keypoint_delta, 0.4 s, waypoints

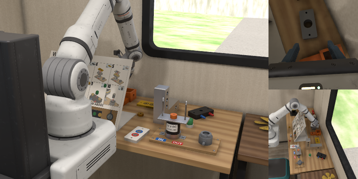R -93 484 1455, -42 83 36, 65 0 76, 76. Base. Camera 566, 0 33 94, 100 -1 0

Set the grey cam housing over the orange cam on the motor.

R448539533501502488490502496
